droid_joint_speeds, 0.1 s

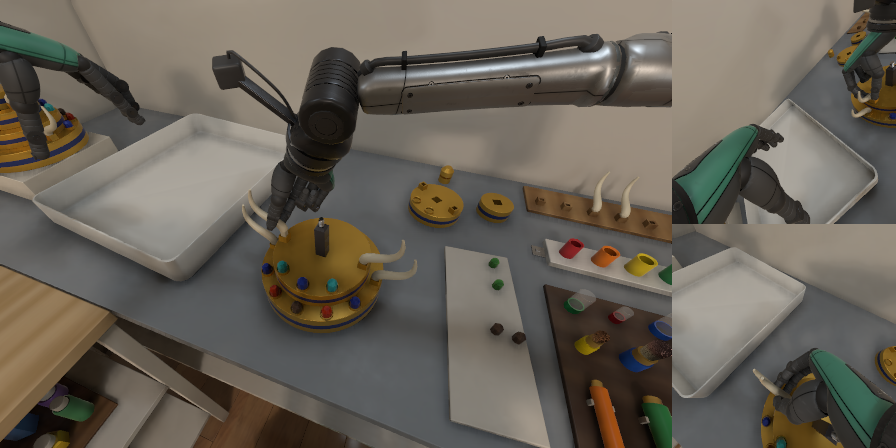R joints 124 26 -104 106 87 -61 104, 502 69 111, -25 45 -85, 92 -17 -36, 5, tips 15 37 124, 24 57 125, 5 57 125, -10 43 56, -22 42 51. L joints 124 71 -89 96 106 -72 -12, 563 303 223, 0 0 -100, -79 61 0, 96, tips 15 12 123, 21 -106 124, 4 -106 125, -13 -107 122, -28 -104 102. Torso joints 147. Base. Head -3 31. Camera 201 -4 405, 70 -4 -72, -5 -100 1

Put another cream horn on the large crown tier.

[-0.08, 0.12, -0.03, 0.12, -0.17, 0.21, 0.01, 1.00, -0.013, -0.009, 0.009, -0.009, -0.012, -0.003, 0.000, 0.000, 0.000, 0.000, 0.000, 0.000, 0.000, 0.000, 0.000, 0.00, 0.00, 0.00, -0.01, 0.00, 0.00, -0.01, 0.00, 0.000, 0.000, 0.000, 0.000, 0.000, 0.000, 0.000, 0.000, 0.000, 0.000, 0.000, 0.000, 0.000, 0.000, 0.000, 0.000, 0.000, 0.000, 0.00, 0.00, 0.00]
